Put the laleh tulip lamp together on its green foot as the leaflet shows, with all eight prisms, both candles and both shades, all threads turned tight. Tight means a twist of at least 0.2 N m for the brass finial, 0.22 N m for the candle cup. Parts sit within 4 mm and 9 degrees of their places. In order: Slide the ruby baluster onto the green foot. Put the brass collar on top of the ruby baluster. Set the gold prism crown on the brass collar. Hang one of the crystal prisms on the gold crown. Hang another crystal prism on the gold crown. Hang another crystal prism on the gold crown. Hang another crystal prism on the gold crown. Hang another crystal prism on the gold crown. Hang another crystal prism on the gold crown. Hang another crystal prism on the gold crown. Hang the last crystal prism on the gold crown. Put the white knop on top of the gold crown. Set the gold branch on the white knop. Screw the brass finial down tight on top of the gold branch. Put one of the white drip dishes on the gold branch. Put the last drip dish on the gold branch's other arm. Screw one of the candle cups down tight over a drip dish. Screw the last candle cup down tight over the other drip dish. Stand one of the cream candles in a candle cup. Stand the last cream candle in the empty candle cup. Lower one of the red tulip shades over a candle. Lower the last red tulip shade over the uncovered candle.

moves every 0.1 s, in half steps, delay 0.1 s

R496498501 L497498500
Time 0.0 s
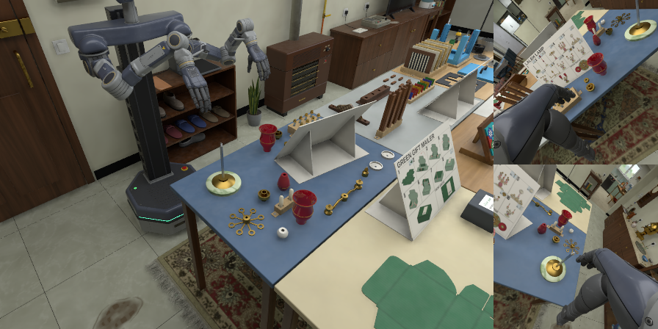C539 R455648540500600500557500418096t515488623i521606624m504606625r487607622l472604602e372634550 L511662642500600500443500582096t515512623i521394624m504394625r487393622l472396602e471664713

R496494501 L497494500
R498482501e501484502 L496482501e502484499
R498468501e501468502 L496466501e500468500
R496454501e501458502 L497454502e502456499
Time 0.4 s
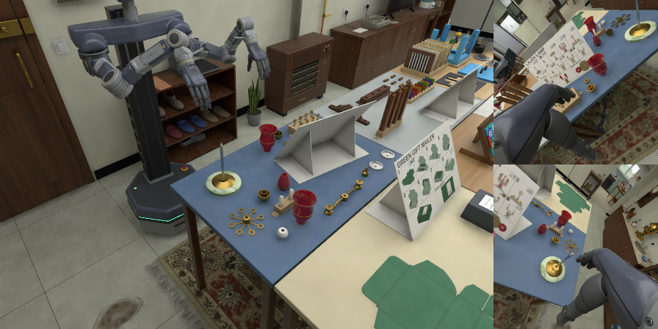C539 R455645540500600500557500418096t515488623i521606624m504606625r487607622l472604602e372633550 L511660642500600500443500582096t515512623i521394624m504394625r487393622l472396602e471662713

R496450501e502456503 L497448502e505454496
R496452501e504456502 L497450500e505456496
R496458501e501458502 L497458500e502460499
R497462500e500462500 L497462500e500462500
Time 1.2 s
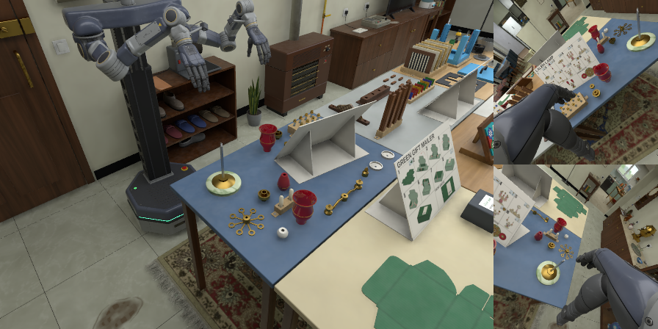C539 R455626540500600500557500418096t515488623i521606624m504606625r487607622l472604602e372614551 L511640642500600500443500582096t515512623i521394624m504394625r487393622l472396602e472643713

R496476501e499472498 L497476500e496472501
hold
hold
hold
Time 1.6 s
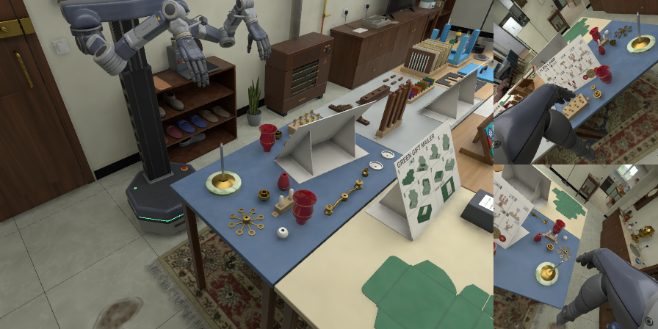C539 R455622540500600500557500418096t515488623i521606624m504606625r487607622l472604602e372608550 L511637642500600500443500582096t515512623i521394624m504394625r487393622l472396602e471638713

hold
hold
hold
B505498503
B514496507
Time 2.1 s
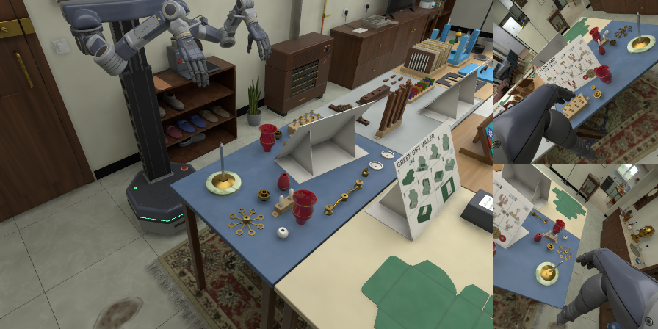C539 R455622540500600500557500418096t515488623i521606624m504606625r487607622l472604602e372609550 L511637642500600500443500582096t515512623i521394624m504394625r487393622l472396602e471638713

B523493512
B531490516
B539488519
B545487522
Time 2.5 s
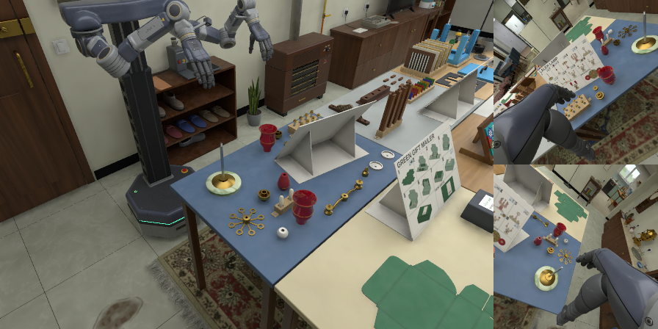C539 R462622534500600500560500420096t515488623i521606624m504606625r487607622l472604602e378609541 L514637638500600500440500580096t515512623i521394624m504394625r487393622l472396602e472638708

B549485525
B552484526
B554484527
B554485527
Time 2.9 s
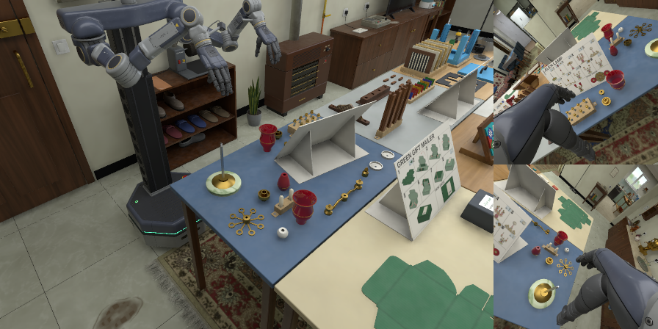C539 R478622520500600500566500424096t515488623i521606624m504606625r487607622l472604602e394609522 L523637628500600500434500575096t515512623i521394624m504394625r487393622l472396602e475638695

B556485527
B559484529
B549486522
B540488517
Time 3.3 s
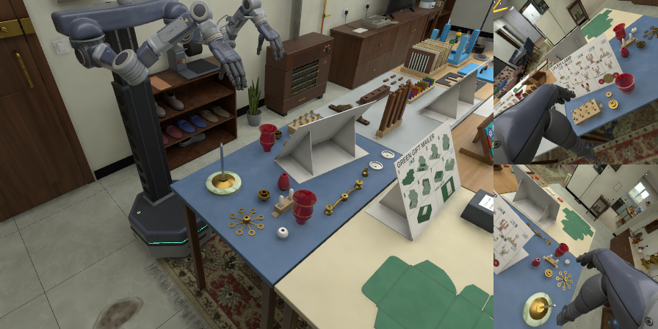C539 R491617515502600497572497431096t515488623i521606624m504606625r487607622l472604602e414609504 L527634626502600498428503569096t515512623i521394624m504394625r487393622l472396602e482637679

R519504494 B530491515
B519494512
B509497507
R498492510
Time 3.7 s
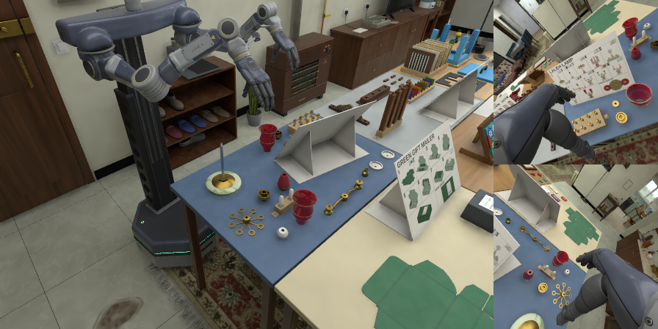C539 R510623499499600500575501434096t515488623i521606624m504606625r487607622l472604602e427609492 L540637612499600501425499566096t515512623i521394624m504394625r487393622l472396602e487637670

hold
hold
R516506487
hold
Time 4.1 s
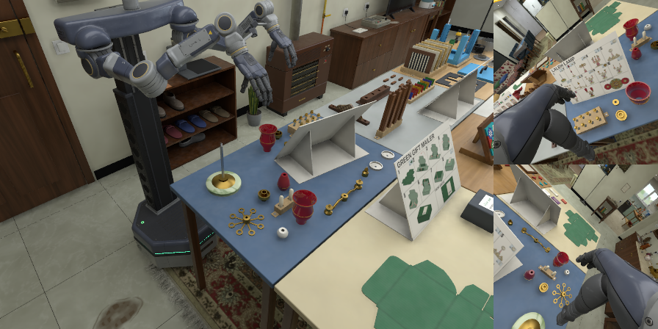C539 R509621501500600499575500434096t515488623i521606624m504606625r487607622l472604602e428610492 L539636614500600500425500566096t515512623i521394624m504394625r487393622l472396602e488637669

hold
hold
hold
hold
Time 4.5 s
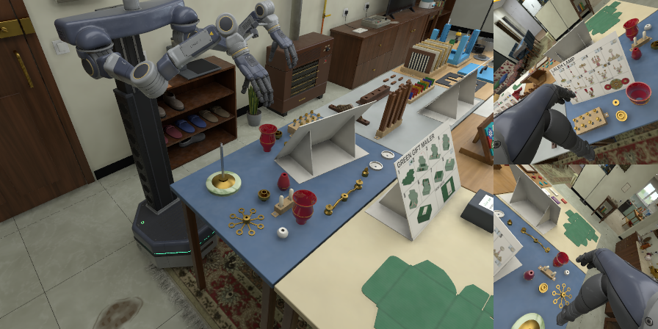C539 R509621501500600499575500434096t515488623i521606624m504606625r487607622l472604602e428609492 L539636614500600500425500566096t515512623i521394624m504394625r487393622l472396602e488637669

hold
R507502495 L502504495502500499500 E500503
R505502496 E498520
E496545
